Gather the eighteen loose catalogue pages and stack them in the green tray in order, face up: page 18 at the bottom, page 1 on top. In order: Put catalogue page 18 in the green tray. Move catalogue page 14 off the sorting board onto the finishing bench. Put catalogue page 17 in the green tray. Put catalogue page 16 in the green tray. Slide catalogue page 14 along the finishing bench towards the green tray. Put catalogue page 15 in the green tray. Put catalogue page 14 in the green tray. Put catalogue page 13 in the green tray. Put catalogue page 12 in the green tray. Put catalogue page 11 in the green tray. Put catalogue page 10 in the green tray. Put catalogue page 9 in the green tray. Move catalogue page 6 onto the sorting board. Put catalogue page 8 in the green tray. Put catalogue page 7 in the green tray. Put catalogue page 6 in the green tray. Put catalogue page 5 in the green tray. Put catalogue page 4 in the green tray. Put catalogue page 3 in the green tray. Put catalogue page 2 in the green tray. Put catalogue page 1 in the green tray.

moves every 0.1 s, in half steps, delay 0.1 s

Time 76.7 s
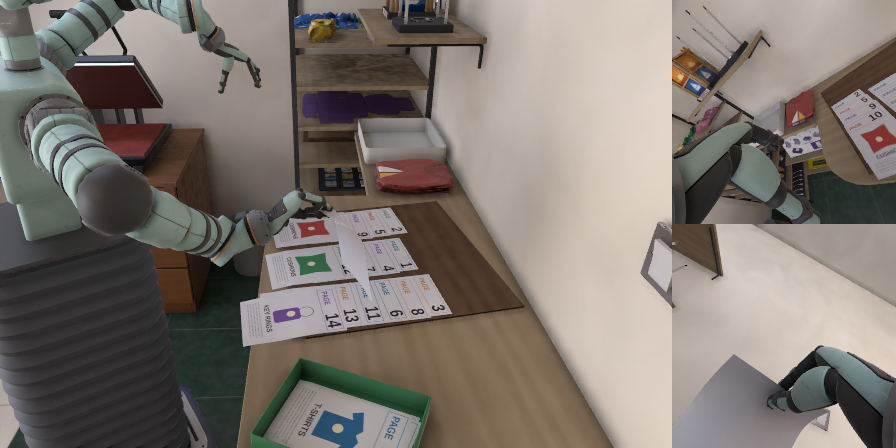C530 R494620468588535534540409490000t513532606i514542605m506537558e426577404 L436593585500600500416500445081t513510603i518411604m503410605e359542621

R522494381501524502500
R517496399499532504500
R513498420500538506500
R510500434500538506500
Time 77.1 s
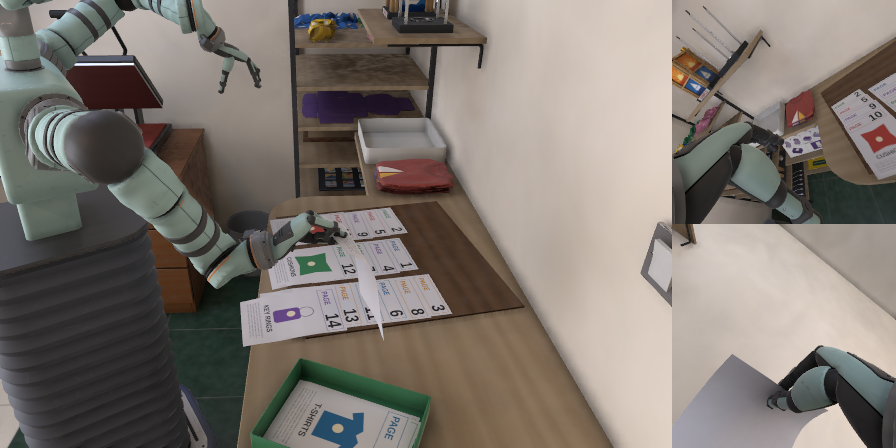C530 R500618443591536519540410484000t513532606i514542605m506537558e425563407 L436593585500600500416500445081t513510603i518411604m503410605e359542621

R506500443498538507500
R507498445499538509500
R508498442501538508500
R511498433500538506500
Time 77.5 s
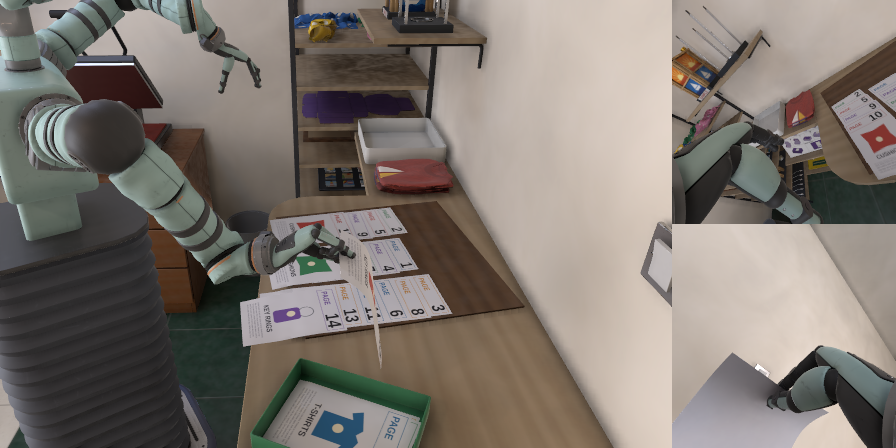C530 R503619427590542491538412471000t513532606i514542605m506537558e425560409 L436593585500600500416500445081t513510603i518411604m503410605e359542621

R514500422500534506500
R518500410500526506500
R522504402499516504500
R524510412
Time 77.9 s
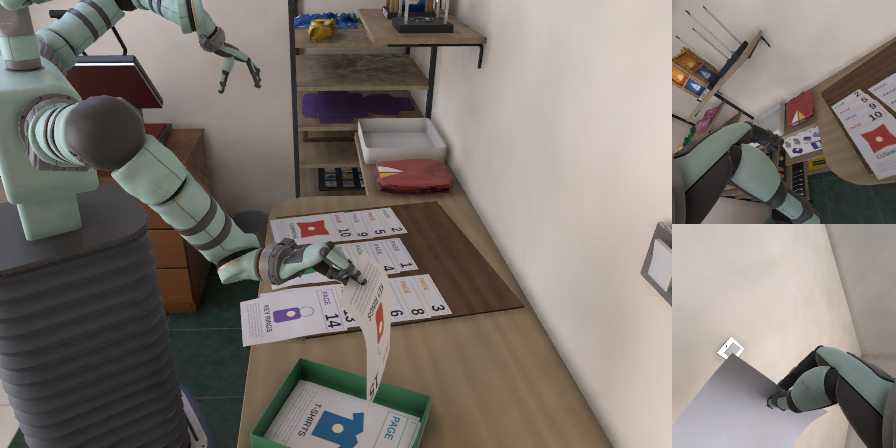C530 R506619410584546473535414464000t513532606i514542605m506537558e425560409 L436593585500600500416500445081t513510603i518411604m503410605e359542621

R523516429
R514510460
R502502487
hold
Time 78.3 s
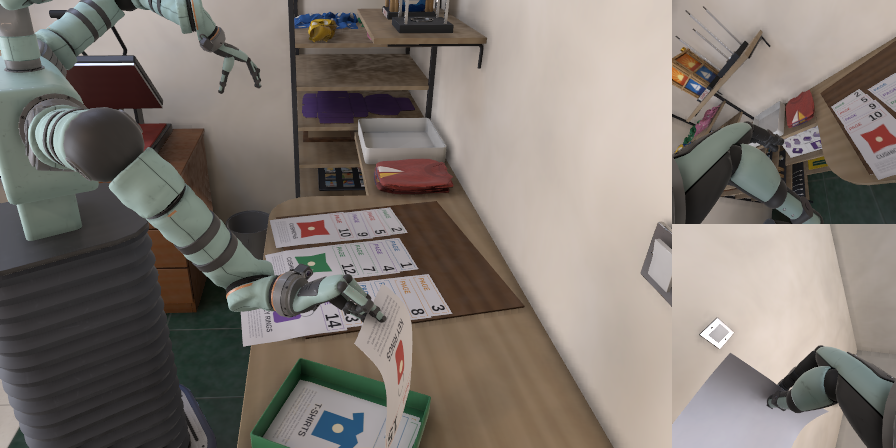C530 R512622395583547470535414463000t513532606i514542605m506537558e425563407 L436593585500600500416500445081t513510603i518411604m503410605e359542621

hold
hold
hold
hold
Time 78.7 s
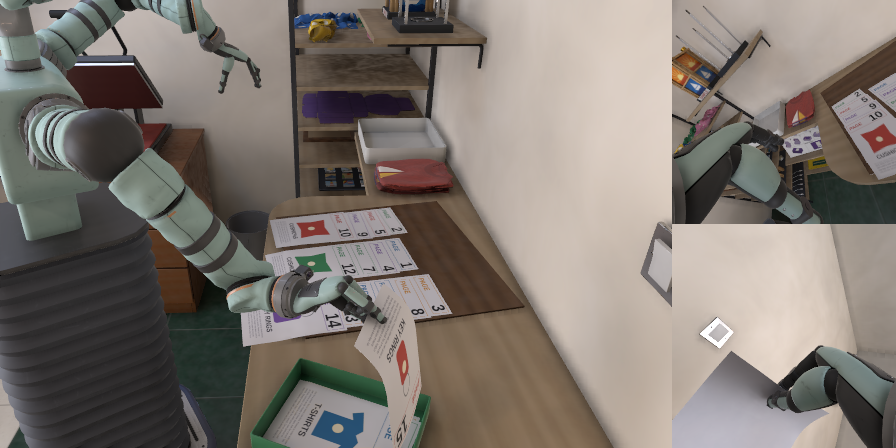C530 R512622395583547470535414463000t513532606i514542605m506537558e425563407 L436593585500600500416500445081t513510603i518411604m503410605e359542621

hold
hold
R496496501
hold
